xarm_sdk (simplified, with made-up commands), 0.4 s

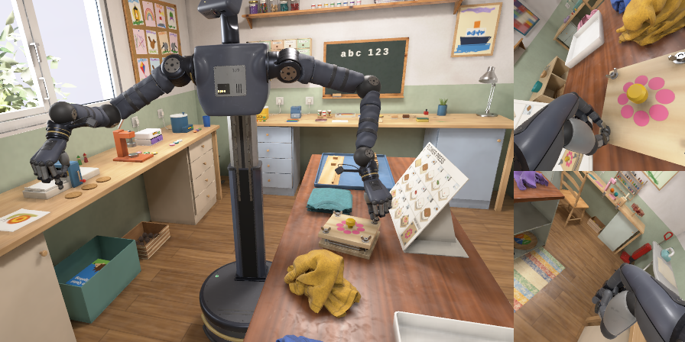R 578 -445 294, 0 -1 -100, 100 0 0, 0, tips 21 44 80, 17 48 125, 6 43 74, -10 40 66, -22 39 60. L 349 522 72, -2 10 -99, -98 -22 0, 3, tips 15 -34 125, 16 -60 126, 7 -44 74, -10 -40 66, -21 -39 59. Base. Camera 1392 246 629, -93 -12 -34, -11 99 -5
right.set_servo_cartesian([578.0, -445.0, 294.2, -180.0, 0.3, 90.0])
right.set_gripper_position(0)
right.move_thumb(20.8, 44.2, 80.5)
right.move_index(17.2, 48.0, 124.6)
right.move_middle(6.2, 43.4, 74.4)
right.move_ring(-10.2, 40.2, 66.3)
right.move_little(-21.9, 39.0, 59.8)
left.set_servo_cartesian([348.6, 522.3, 72.1, -179.9, 5.9, -77.4])
left.set_gripper_position(25)
left.move_thumb(15.0, -33.8, 124.7)
left.move_index(15.5, -59.6, 125.9)
left.move_middle(6.6, -43.7, 74.0)
left.move_ring(-9.7, -40.4, 65.8)
left.move_little(-20.7, -39.1, 59.3)
base.move(0.0, 0.0, 0.0)

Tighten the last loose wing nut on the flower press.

right.set_servo_cartesian([578.4, -444.5, 294.2, -180.0, 0.3, 90.0])
right.move_thumb(20.7, 44.1, 80.4)
right.move_index(16.9, 47.8, 124.7)
right.move_middle(6.1, 43.8, 74.0)
right.move_ring(-10.4, 39.6, 67.0)
right.move_little(-21.8, 39.0, 59.7)
left.set_servo_cartesian([348.4, 523.2, 72.2, -180.4, 8.8, -96.4])
left.set_gripper_position(1)
left.move_thumb(15.1, -37.6, 123.6)
left.move_index(16.4, -57.2, 125.1)
left.move_middle(6.6, -43.7, 74.1)
left.move_ring(-9.8, -40.3, 65.6)
left.move_little(-21.2, -39.2, 59.6)
